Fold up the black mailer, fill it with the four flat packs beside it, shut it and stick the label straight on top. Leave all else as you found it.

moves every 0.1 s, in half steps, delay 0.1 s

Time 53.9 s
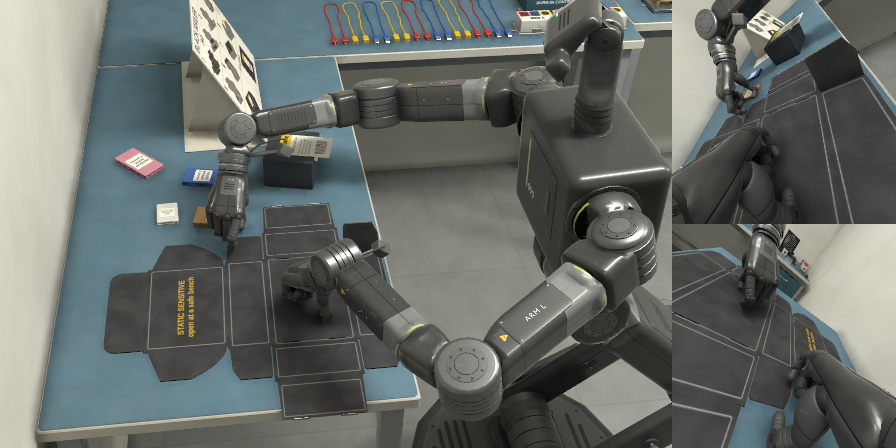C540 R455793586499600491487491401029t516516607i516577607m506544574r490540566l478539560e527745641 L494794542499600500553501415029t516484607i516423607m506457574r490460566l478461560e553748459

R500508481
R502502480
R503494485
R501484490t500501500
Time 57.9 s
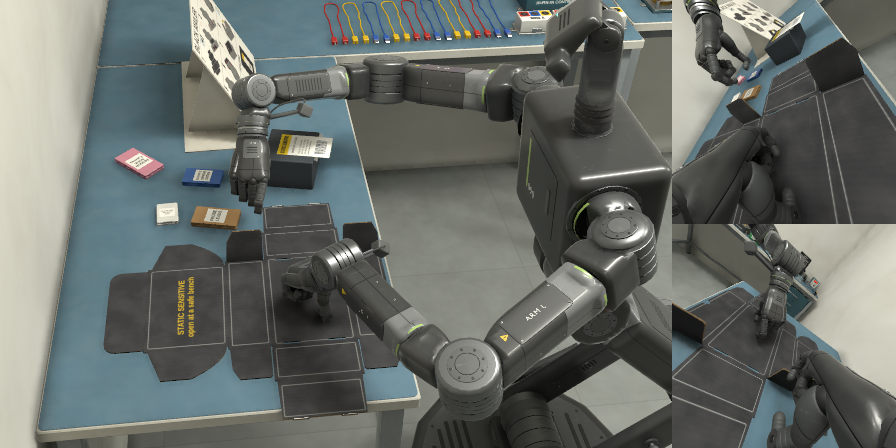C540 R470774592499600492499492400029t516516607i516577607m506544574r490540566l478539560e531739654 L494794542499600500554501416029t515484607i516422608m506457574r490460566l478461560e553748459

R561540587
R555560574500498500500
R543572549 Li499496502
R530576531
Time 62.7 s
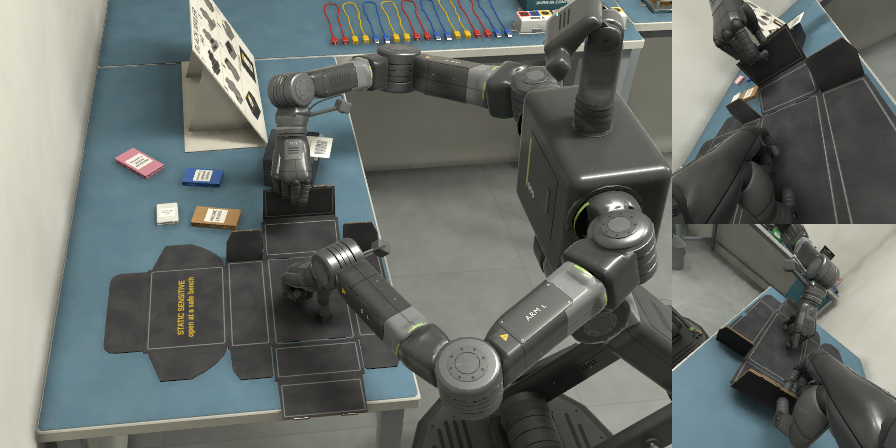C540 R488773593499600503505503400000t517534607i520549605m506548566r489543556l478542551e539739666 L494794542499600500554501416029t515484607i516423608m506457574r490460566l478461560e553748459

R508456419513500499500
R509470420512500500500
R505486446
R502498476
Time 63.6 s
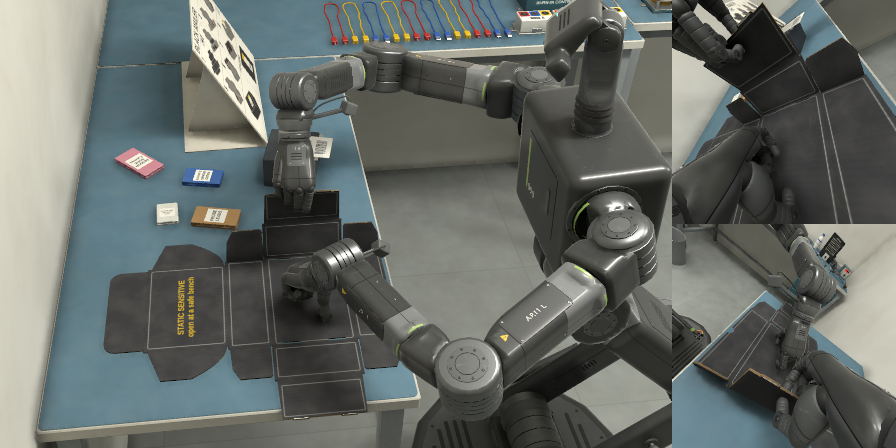C540 R490762577499599514505514401000t517534607i520549604m506549565r489543556l478542551e530731653 L494794542499600500554501416029t515484607i516422608m506457574r490460566l478461560e553748459

R497496511493502500500t500499500i500501500
R497488515495502499500t500498500i499502501
R496466514493506500500t500497500i499503500m500500499 L502514496i500500502
R497442506486514499500t500497500i499504500m500499500 L502490496
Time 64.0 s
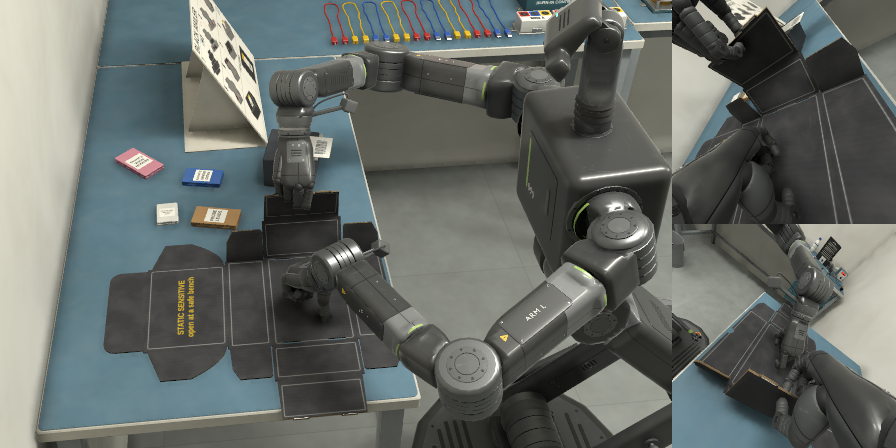C540 R490762578499599511505511401002t517533607i520550605m506549566r489543556l478542551e531731655 L494794542499600500554501416029t515483607i516422607m506457574r490460566l478461560e553748459

R500450484484524500500t500493500i498512501m500499501r500499504l500499501 L511464487502504499500
R507486449488532500500t499490498i497518502m500498504l501498505 L527436470503508501500t500500501
R515530424494532501500t498486500i497520502m500496506r501497504l500498504e493508483 L548436451503514501500t502500499i500501499e536468446
R517558415497528502500t499489501i498516501m500498504r500499505l501498506 L563456433504518502500e555476435
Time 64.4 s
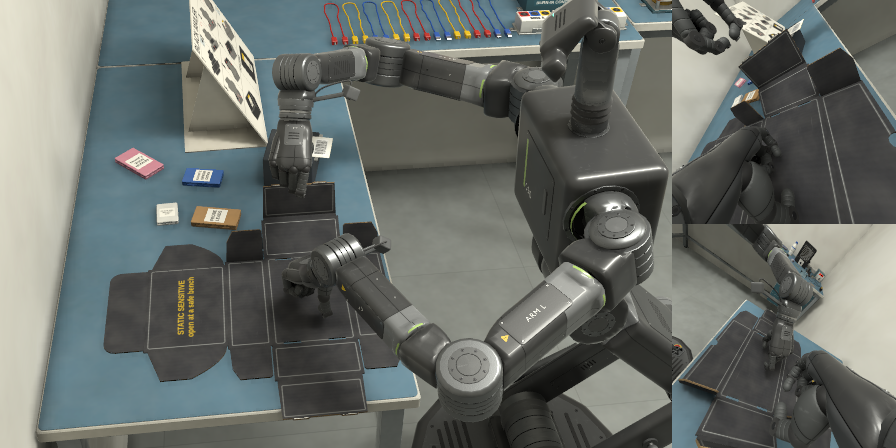C540 R489754577500600503493503400010t517527607i519558606m506548567r490542558l478541551e532730657 L495791541500600501552501415029t513484608i516422609m506457574r490460566l478461560e554746456

R513574423497522502500t500495501m500498504r500499505 L571480423505520501500t502500499
R511586431498518501500t500499499m500499503r500500504l501500504 L572490421505520501500i500500499
R508592442498514501500t500501499 L570494422504520500500
R506598455500510500500r500500501 L570492422504522500500
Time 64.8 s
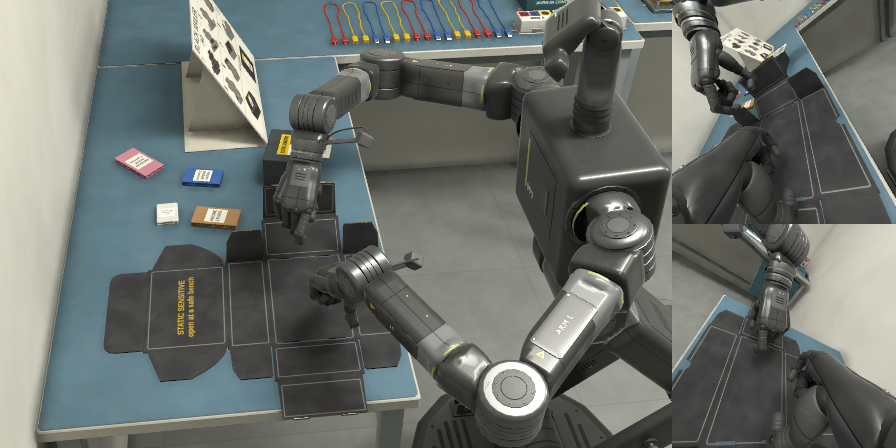C540 R492768559500600500474500403030t516516607i516577607m506544573r490540565l479539558e529735651 L509783525498600504540505409029t516483607i516423608m506457574r490460566l478461560e568743442

R505602469500506500500r500500501 L567492428504520500500
R504606484 L560492437504518500500
R504588495e509540495 L548494451503514501500
R501558502e506522499 L536496463503510501500
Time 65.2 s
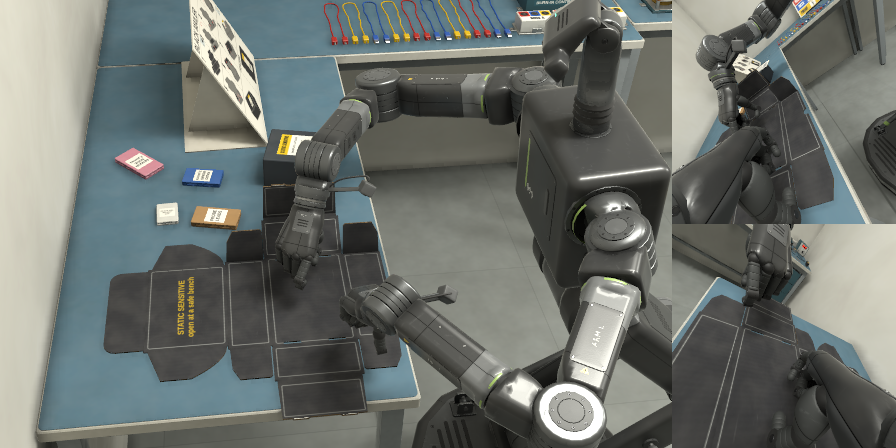C540 R492788552500600501469501405029t516517607i516577607m506544574r490540566l479540559e529745647 L522781511498600507527508404029t516483607i516423607m506457574r490460566l478461560e584741432

R499528503 L524498477502506499500
R502522503
R502526503 L501500497
Ri500500501
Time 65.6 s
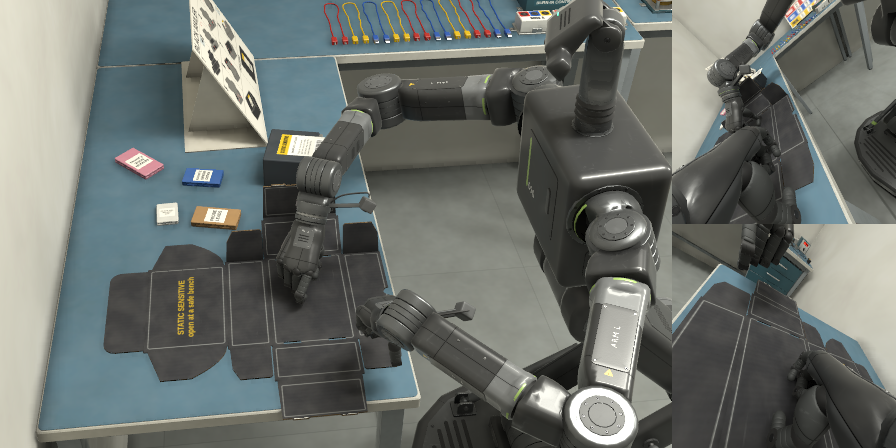C540 R492795552499600500469500405028t516517606i516577607m506544574r490540566l479540559e530747646 L527781506498600509523509403029t516483607i516423607m506457574r490460566l478461560e590739429

Ri500500501
Rt500499501
hold
Rt499498501
hold
Ri499501502 L496500500
L494502501
hold
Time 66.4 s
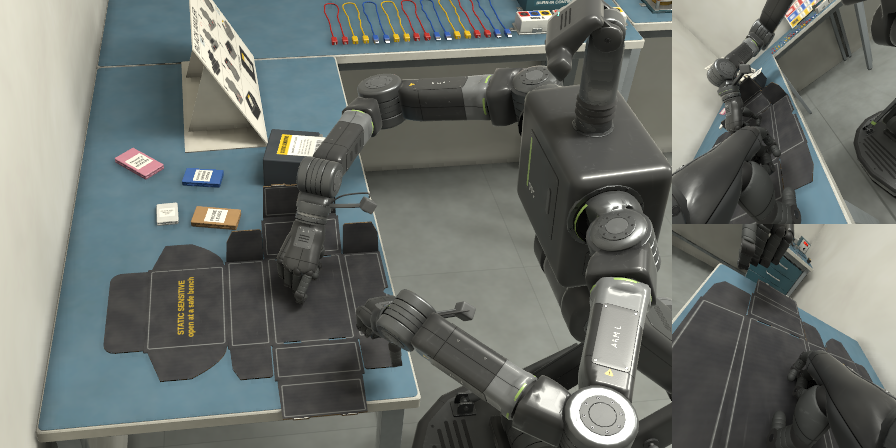C540 R492795552499600500469500405029t516517607i516577607m506544574r490540566l479540559e530747646 L527781505498600509523509403029t516483607i516423607m506457574r490460566l478461560e590740429

hold
L497500502
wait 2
R500528504i499503501 L497512502
R500532504 L496530505
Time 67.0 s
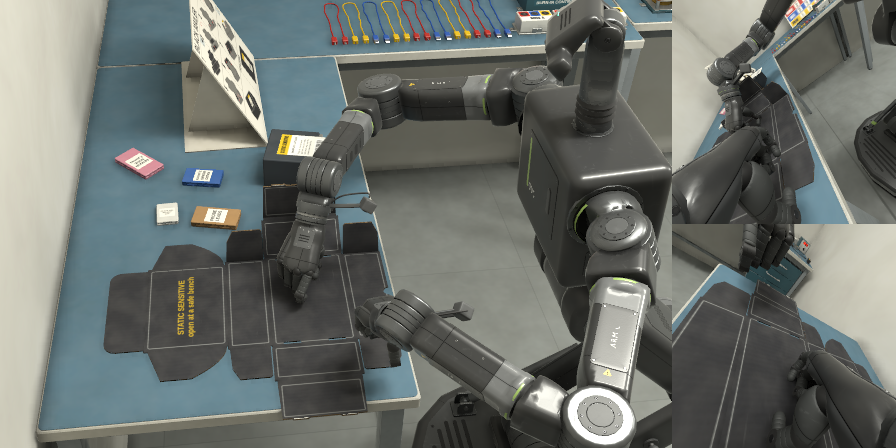C540 R492795552499600500469500405029t516516607i516576607m506544574r490540566l479540559e530747646 L527781506498600509523509403029t516483607i516423607m506457574r490460566l478461560e590740430

R499534503i499503502 L495546508500502500500
L494554510
L493552509
L494542506
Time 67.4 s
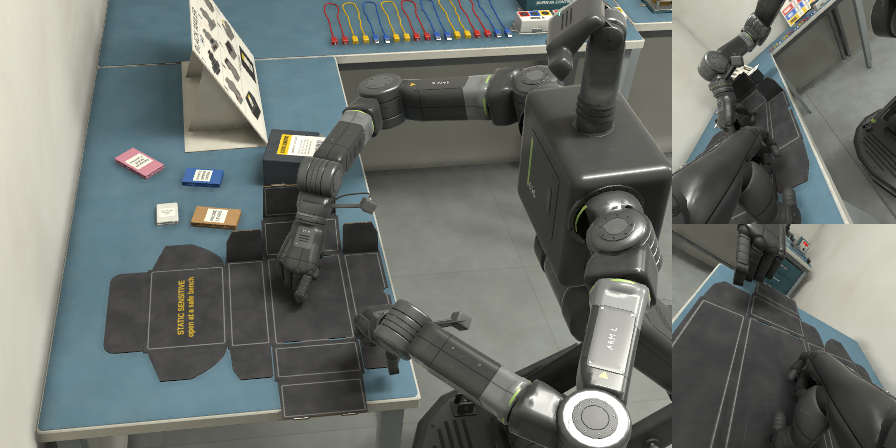C540 R492795552499600500469500405029t516517607i516577607m506544574r490540566l479540559e530747646 L527787507498600509522509403029t516483607i516423607m506457574r490460566l478461560e589743430

Ri499504502 L493526509e494504501
L495512515
R500534504 L495504519
L494502522
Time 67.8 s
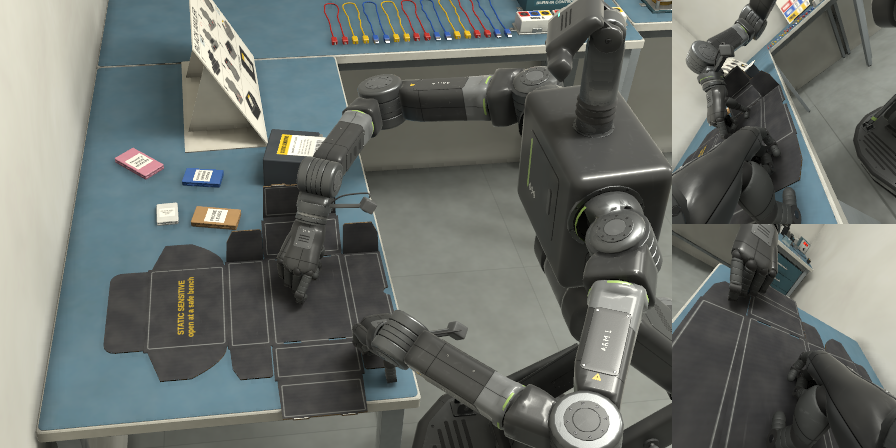C540 R492795552499600500469500405029t516516607i516576607m506544574r490540566l479540559e530748646 L526795509498600509522509403029t516484607i516423607m506457574r490460566l478461560e588745431

L496496516
Ri499505502 L495486512
L495474512
L496462514t500496498
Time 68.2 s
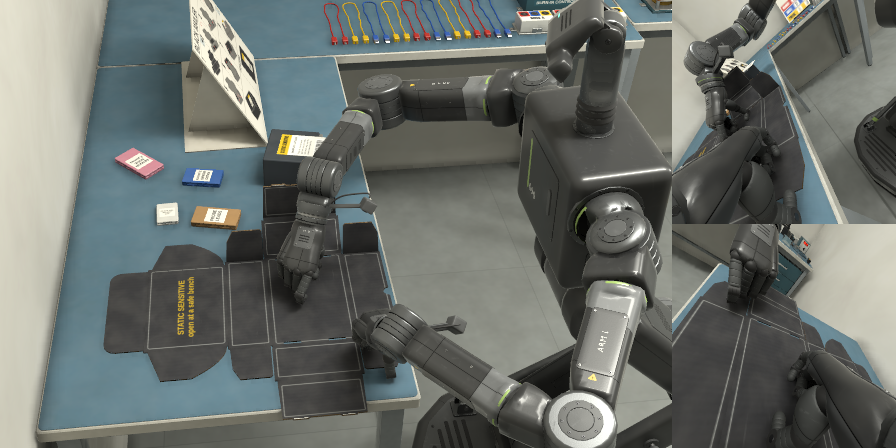C540 R492795552499600500469500405029t516516607i516576607m506544574r490540566l479540559e530748646 L526794511498600508522509403032t516486608i516423607m506457574r490460566l478461560e586745432

L495454519
L493450527t500495497
Ri499506502 L493454539t500495497
L492458549t500495497
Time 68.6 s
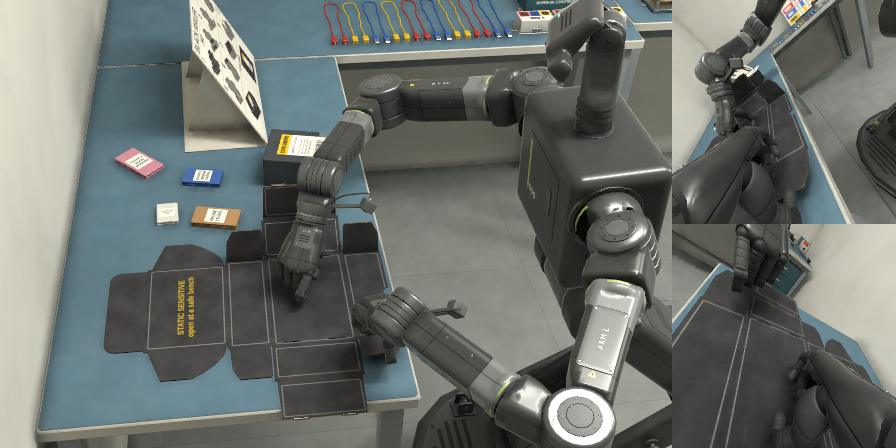C540 R492795552499600500469500405029t516516607i516577607m506544574r490540566l479540559e530748646 L526785513498600508522509403031t516486608i516423607m506457574r490460566l478461560e584743432

Rt499499500 L490470554
L489480560t500497498
L490492562
R499534503501500497500 L490502562t499501500e456502528
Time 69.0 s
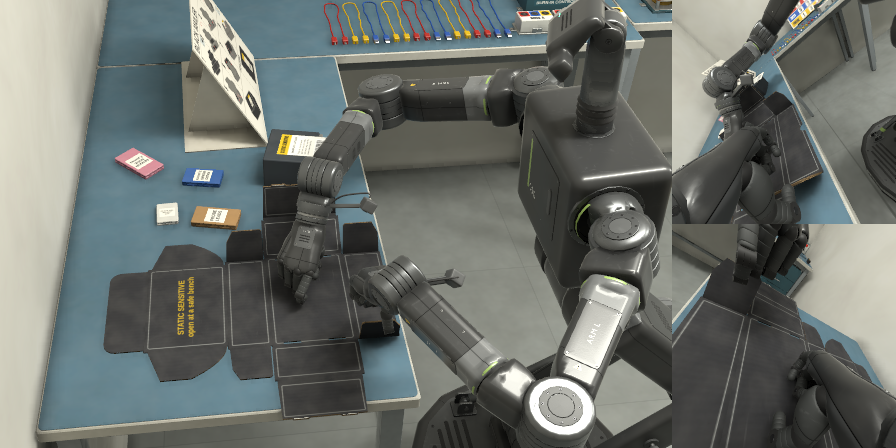C540 R492795552499600500469500405029t516517606i516578607m506544574r490540566l479540559e530748646 L525777522498600508522509403025t517480605i516423607m506457574r490460566l478461560e576742436

L489516555t499503500
Rt499498501 L491534547t499503501
Ri499505503 L491548540t500502501i500501500
L492550537t501497500i501504499m500500499r500500499l501500499
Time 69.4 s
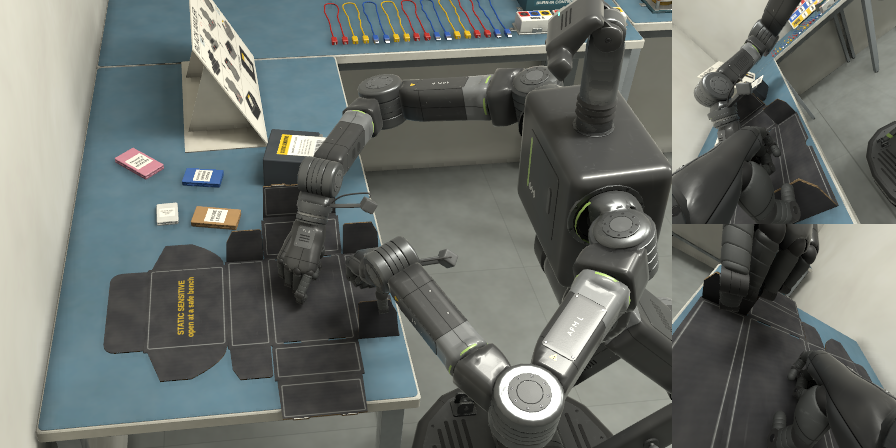C540 R493795552499600500468499405029t516517606i516578607m506544574r490540566l479540559e530748646 L523778533498600508522509403025t516479605i516423607m506457574r490460566l478461560e568743442

Rt500498501 L492544530505500501500m500500497r500500497l501499498
Ri499505503 L495544524513500502500i500504499
L495534512514500504500t500497500i500503500m500500497r500500497l500500498
L497520502t500497500i500503500r500499498l500500498
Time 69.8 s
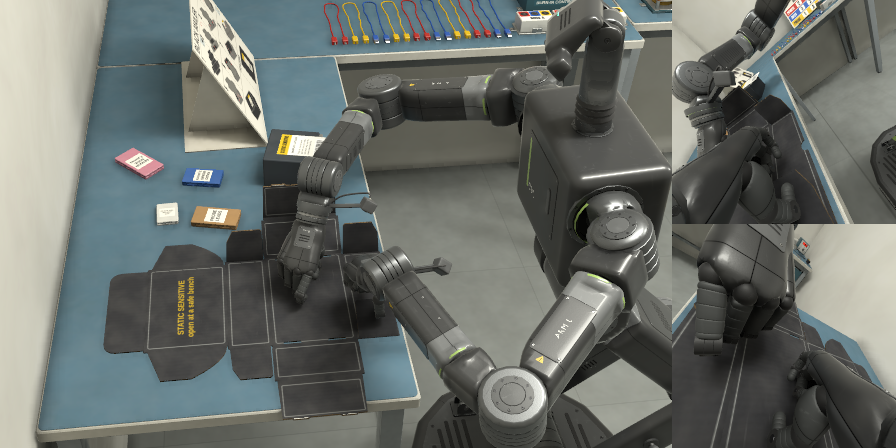C540 R492795552499600500469499405029t516517607i516577607m506544574r490540566l479540559e530748646 L523788540498599510522511403022t516479606i517426607m506456572r490460564l479461558e567749445

L498492485498498501500t500496500i500503500m500500498r500499498l500500498
L501462467489500497500t501495499i501504499m500500498r500499498l500499498
Rt500498500 L506454455485500495500t501495499i501505499m500500497r500499498l500499498
L511464452486500496500t501495499i501505499
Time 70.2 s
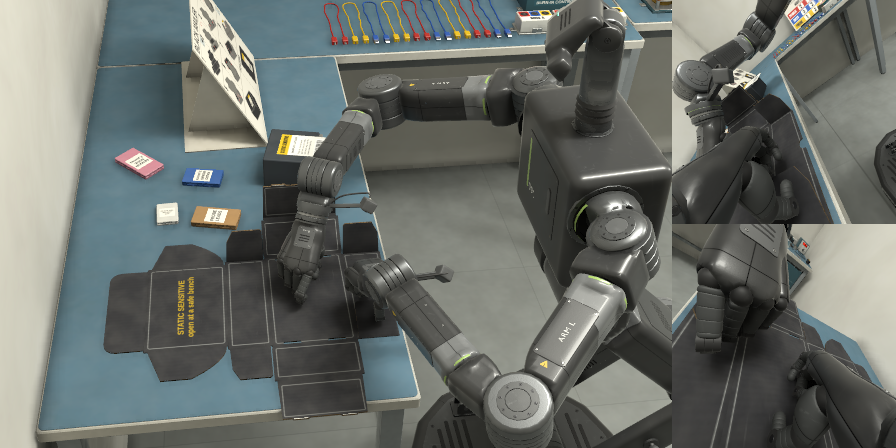C540 R492795552499600500469499405029t516516607i516577608m506544574r490540566l479540559e530748646 L523788538497599512522513403016t516474605i517430606m506456569r490459561l479460556e568749443

L511482452489500497500i500503500r500500498l500500499
L508490454492500498500t500497500i500503500r500500499
L504496456494500497500t500496500i500504500m500499499
L503498459494500497500t501495499i501505499e520482483
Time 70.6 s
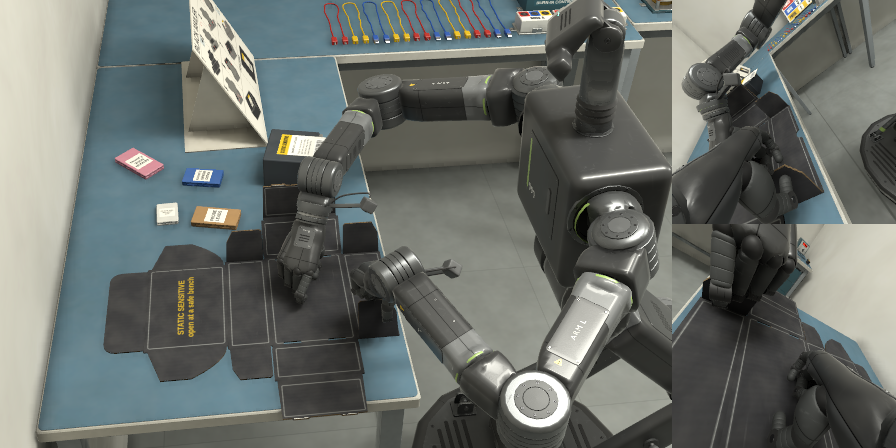C540 R492795552499600500469499405029t516516607i516577607m506544574r490540566l479540559e530748646 L526783528498600504522504403008t517469604i518435606m506456567r490459559l478460554e572744439

Rt500498501 L502500468494500497500t501494499i501505499
L500500484t500501502i499499502m500501508r500501507l501501506
Lt500499500i500503500m500501506r500501505l501501504
Lt500503502i500499502m500500507r500501506l500501505
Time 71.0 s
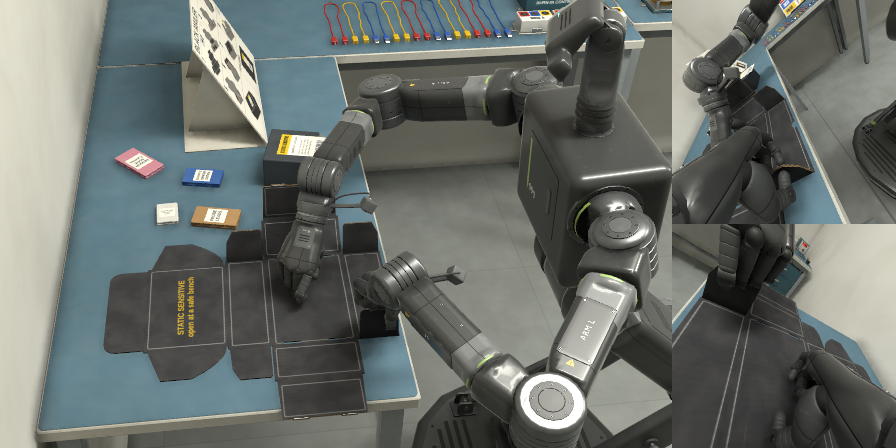C540 R492795552499600500469499405029t516516607i516577608m506544574r490540566l479540559e530748646 L527782522500600500522501403001t518464604i519440605m506456567r490459561l478460555e576741436

Lt500498501i500503501
Lt500497502i500503502l500500501
Li500504501m500500503
Lt500497500i501505500
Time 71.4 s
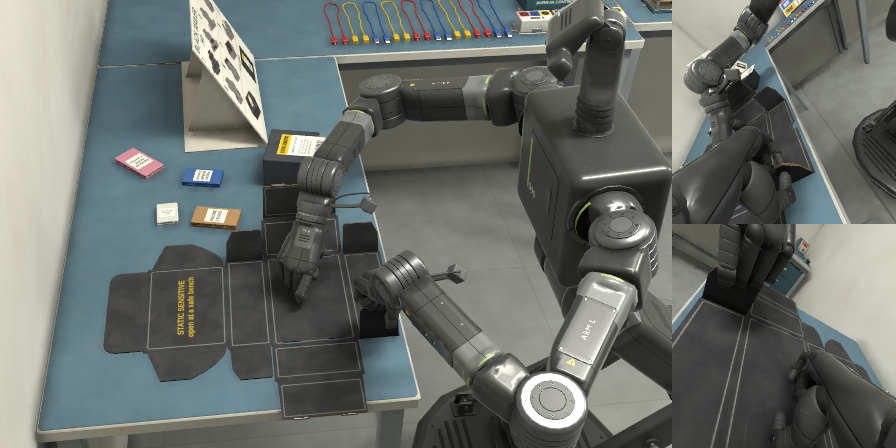C540 R492795552499600500469499405029t516516607i516577608m506544574r490540566l479540559e530748646 L527781522499600500522501403000t518464606i518441608m506457572r490460566l478461560e576741436

Ri499506502 Li501505500
Li500503500
Lt500497500i500500499
Lt500496500
hold
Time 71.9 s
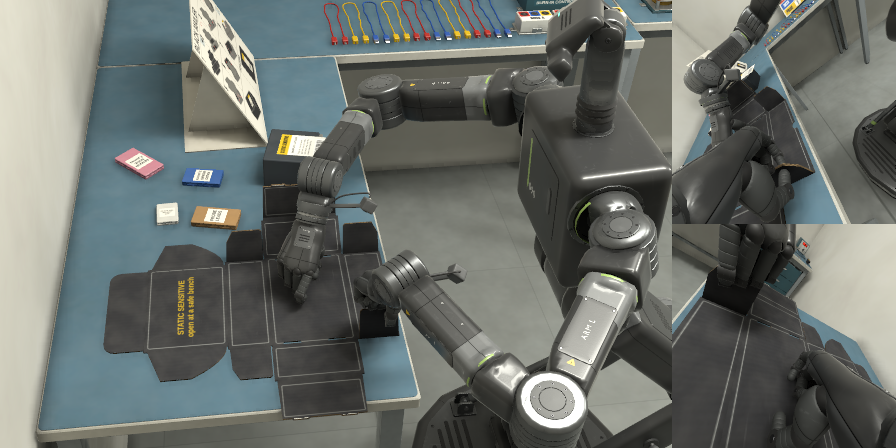C540 R492795552499600500469499405029t516516607i516577607m506544574r490540566l479540559e530748646 L527781522499600500522501403000t518461606i519445609m506457572r490460566l479461560e575741436

Rt499498501 Lt500497497i501507497m500499501r500500499l500500499
Lt501492493i502512493m500499498r500500497l500500497
Lt502487490i503516490m500500497l501500497
L486500499501500497500m500500497r500500497
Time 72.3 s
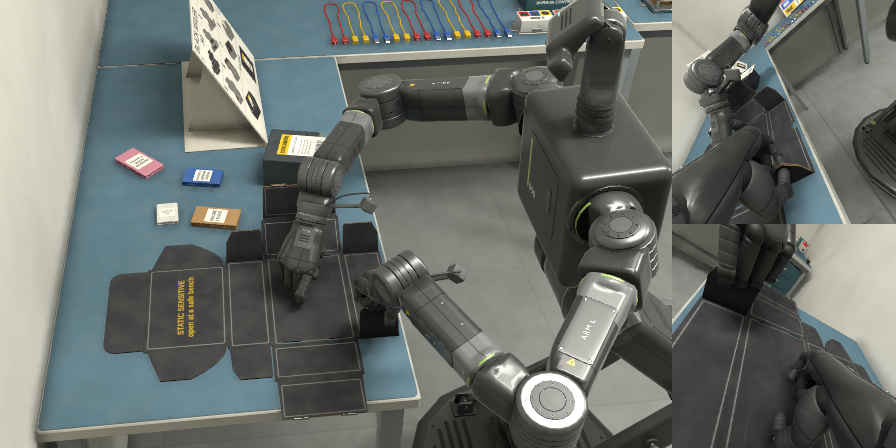C540 R492795552499600500469499405029t516516607i516578607m506544574r490540566l479540559e530748646 L527782522499600500522501403000t518459606i519445608m506456571r490460565l479461559e575741436

L470490497501500495500i501514491m500500497r500500497l501499497
L453484495500500493500m500500497
L445484493500500493500m500500497r500500497
L442490492500500493500m500500497r500500497l500500498
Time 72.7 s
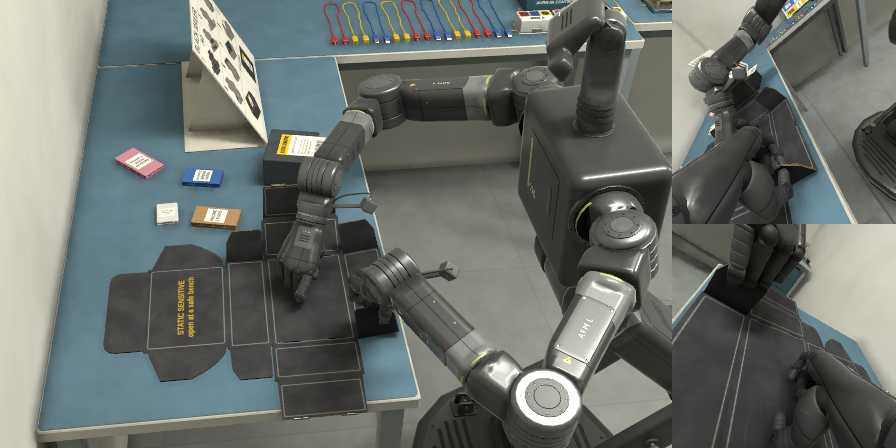C540 R492795552498600500468499405029t515516607i516578607m506544574r490540566l479540559e530748646 L524779522502600501522501402000t518460605i520446608m506456567r491460562l479460555e573741438

Rt499498501 L439498492
L439506492501498495500m500499498r499499497l500500498
L439514492500498493500
Ri499505503 L442522492500500493500
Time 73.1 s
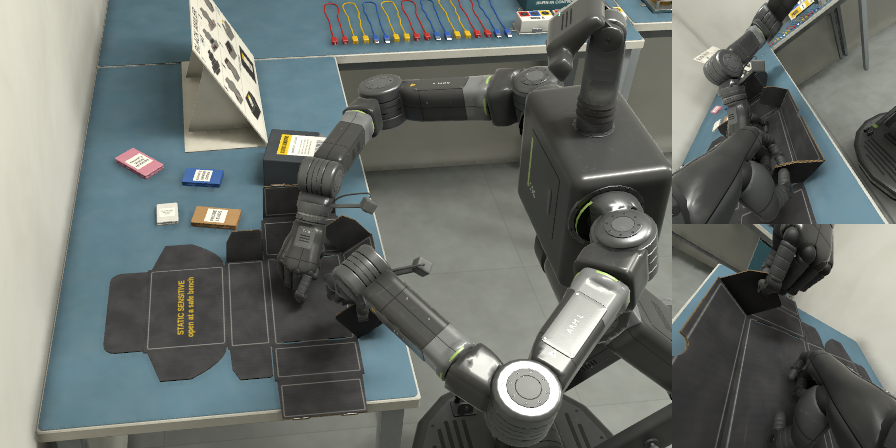C540 R492795552499600500468499405029t515516607i516578607m506544574r490540566l479540559e530748646 L514777521506600502522501402000t518460605i520446608m506456564r490460559l479460553e567741442

Rt498498501 L447528492500500493500m500499499r500499499l500499499
L452534493500498493500
L456540493500498493500
Ri499505502 L466534494t503486492r500499499l500499499e483508519
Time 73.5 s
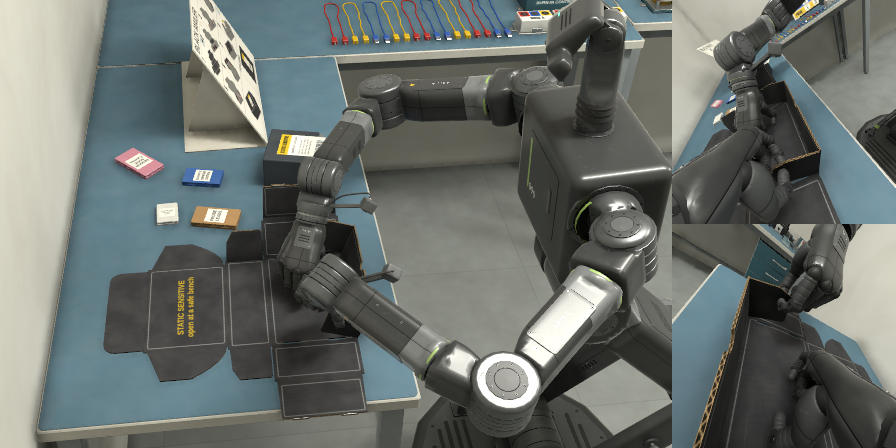C540 R492795552499600500468499405029t515516607i516578608m506544574r490540566l479540559e530748646 L506780520511599503522501402000t517460605i520446608m506455563r490459557l479459552e561743447

L480522498e492500510
hold
hold
Lt503487492i502514492r500499500
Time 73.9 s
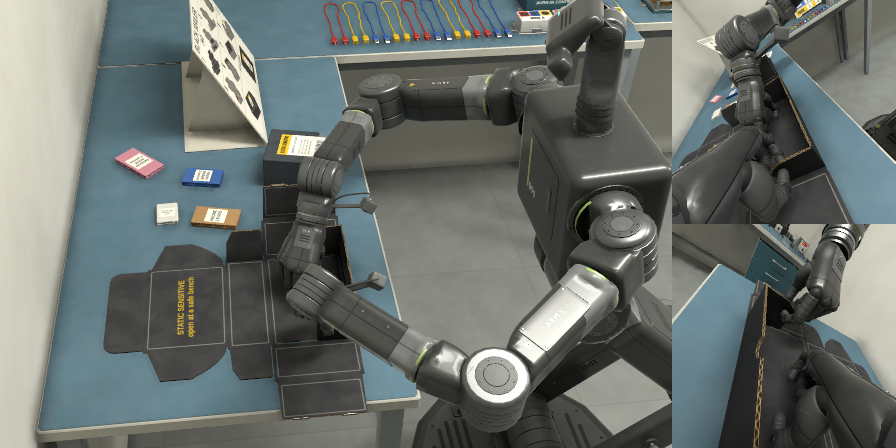C540 R492795552499600500468499405029t515516607i516578608m506544574r490540566l479540559e530748646 L501784519513599504522501403000t517460605i520446608m506454563r490458556l478458551e559743450

L497504499t502493496i501507496
L502500499t500501500i501500500r500501500
L505494501498500501500i500499500r500501500
Ri499504502 L510486501499500503500t500502500i500498500
L509456495501500513500t500502500i500497500
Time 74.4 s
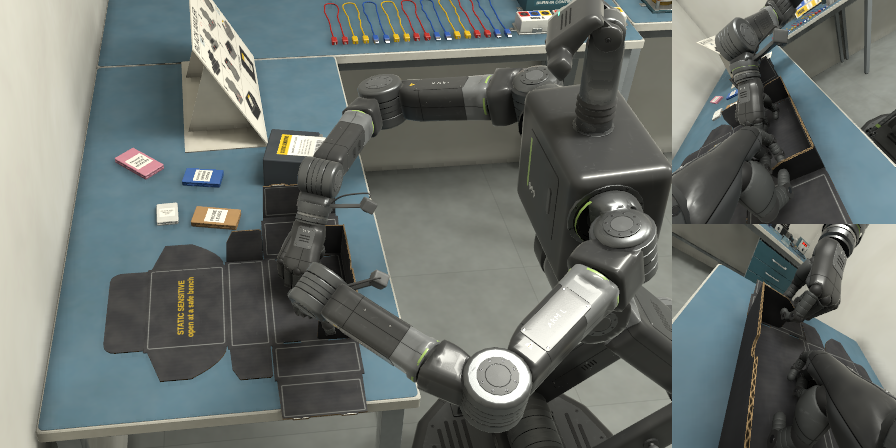C540 R492795552499600500468499405029t515516607i516578608m506544574r490540566l479540559e530748646 L502783519513599503522500403000t517461605i520446608m506454563r490458556l478458551e560743449

Rt497498501 L507426484503500521500t500504501i500496500
L500430456505500520500t500509502i498491500m500501505r500502502l500501501
L491458426505500513500t499514501i497486500m500502507r500501506l501502505
L484488405506500506500t499517502i497483500m500502507r500501505l500502504
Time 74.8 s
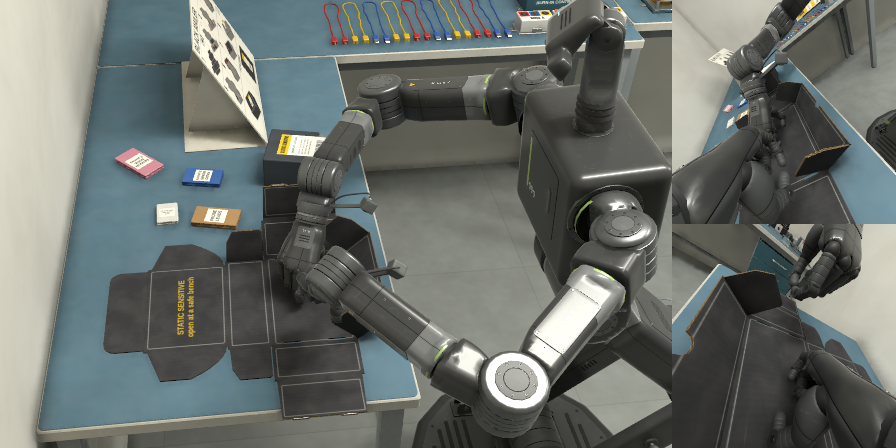C540 R492795552499600500468499405029t515516607i516578608m506544574r490540566l479540559e530748646 L503772516501600505522504403002t517465606i520441608m506455564r490459556l478458551e565739443

L481506397t498513500i498487500m500501506r500500504e536498474
L482524399504500500500t499508500m500500505r500500502l501502503e533502478
L486540406r500500502e531508482
L493562421r500500502l501501503e525518488
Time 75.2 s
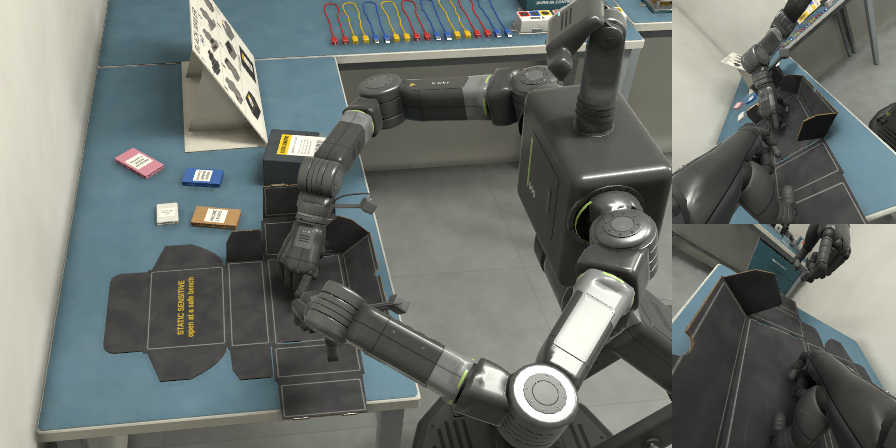C540 R492795552499600500468499405030t515516607i516577608m506544574r490540566l479540559e530747646 L501772496498600508522508403027t516482607i517424608m506457572r490460562l478461555e572739438

L499578436r500500502e524522490
L501582458r500500502
L500574472r500500502l500499501
Rt498499501 L497560488
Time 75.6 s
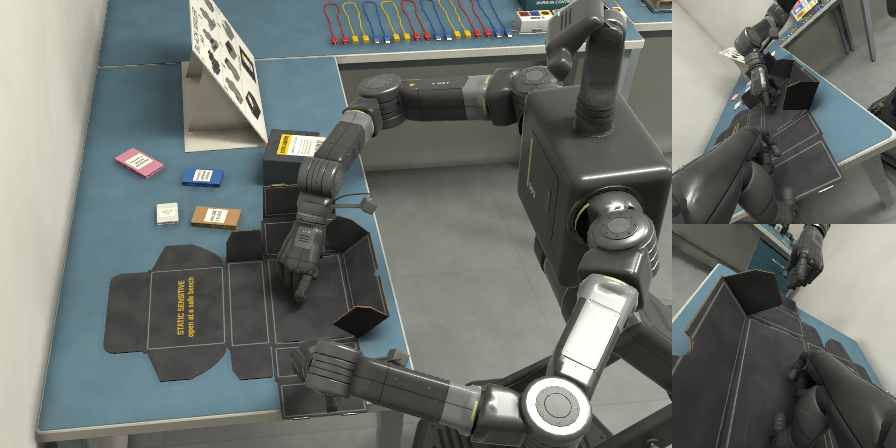C540 R492795552499600500468499405030t515516607i516577608m506544574r490540566l479540559e530748646 L501785483498600509522509403028t516483607i517423608m506456574r490460565l479462558e577743436

L496544500l500499501
L494526510
L494512517
L494504522
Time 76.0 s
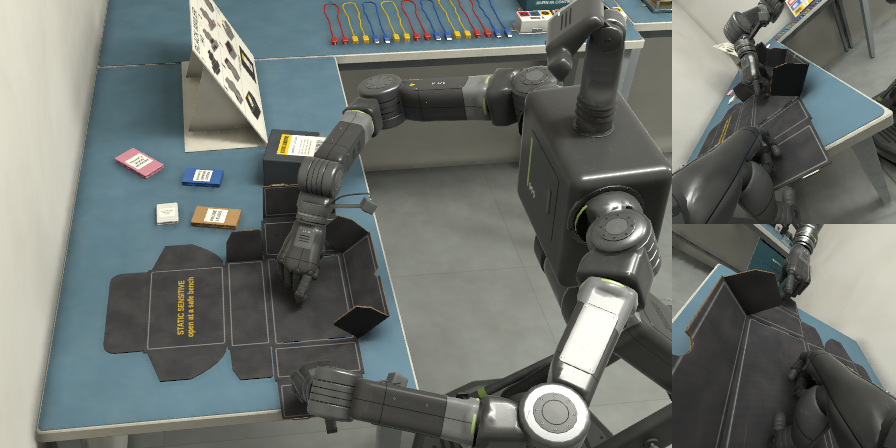C540 R492795552499600500468499405030t515516607i516578608m506544574r490540566l479540559e530748646 L501794482498600509522509403028t516483607i517423608m506456574r490460566l479461559e577746437

L493500520
L495490515
L494480513t500499499
Rt498500501 L495466515
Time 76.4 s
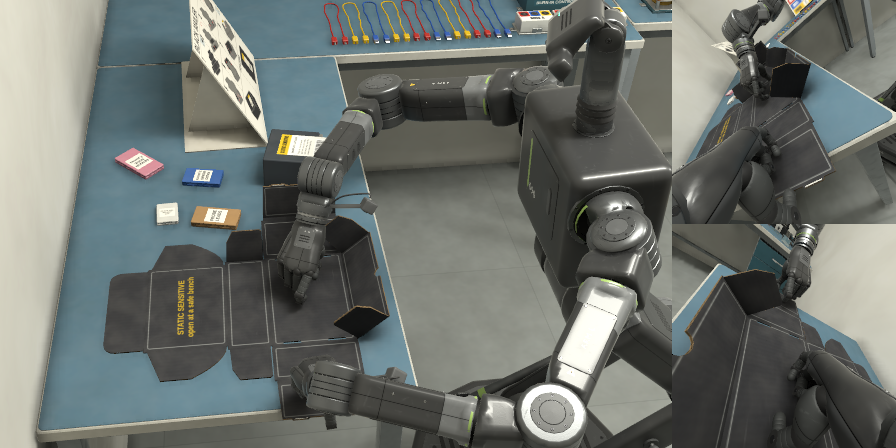C540 R492795552499600500468500405030t515516607i516577607m506544574r490540566l479540559e530748646 L500794484498600508522508403031t515485608i517423608m506456574r490460566l479461559e577747437

L494456517t501497498
L495450526
L493448535t501495497e485476502
L492452546
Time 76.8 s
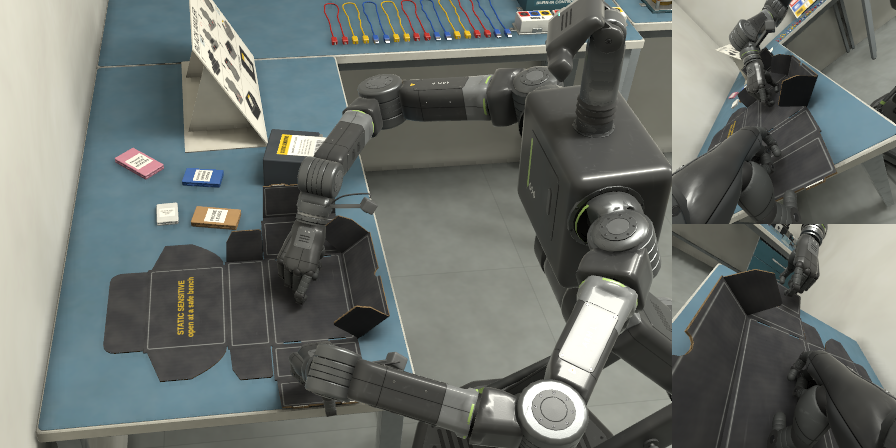C540 R492795552499600500468500405030t515516607i516578607m506544574r490540566l479540559e530748646 L500786486497600508522509403032t516486608i517423608m506456574r490460566l479461559e576744437

L490460554
L490474562t500496498
L489486564
L489494564
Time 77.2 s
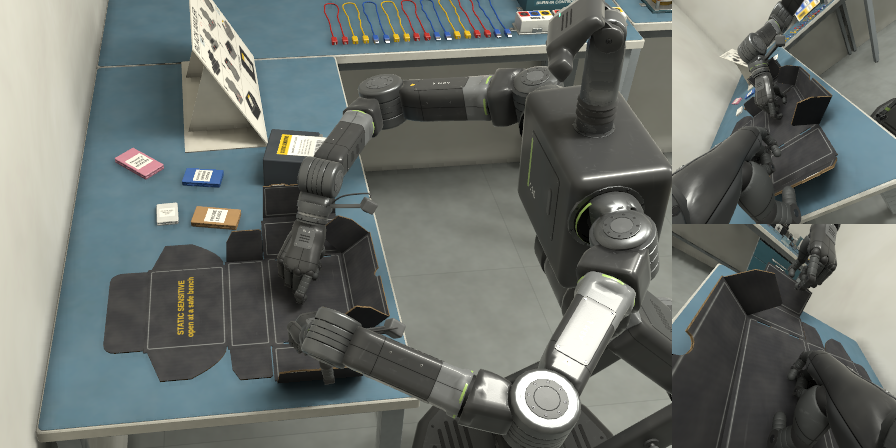C540 R493795552499600500468499405029t515517607i516578607m506544574r490540566l479540559e530748646 L499777495497600508522508403027t516482606i517423608m506456574r490460566l479461559e572741438

L488504563i500503500
L490522554496504498500t500502501i500505500
L495536538492506498500i501507500
L496536509492506498500i500505500
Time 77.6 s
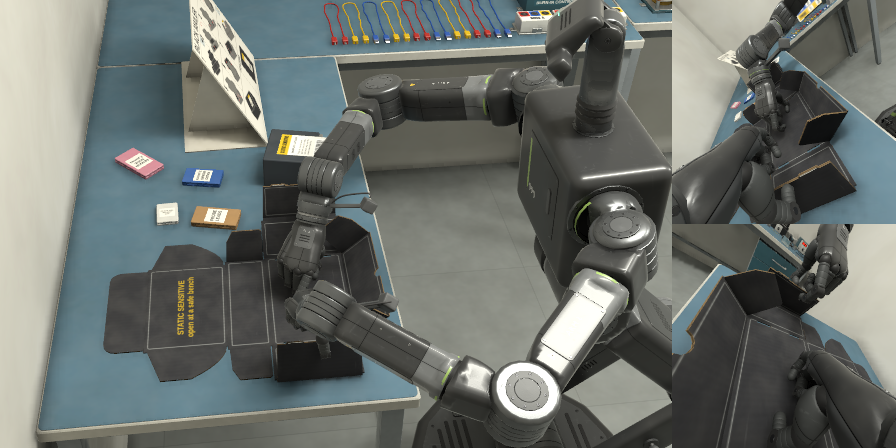C540 R493795552499600500468499405029t515517607i516578607m506544574r490540566l479540559e530748646 L498778507498600507521508403025t516481606i517425608m506456574r490460566l479461559e567742443

Ri500502503 L499522479i500505500
Rt498499502 L505510449i500505500
L509506432i501505500e533492474
Ri499502502 L506504448t500499500i500501500
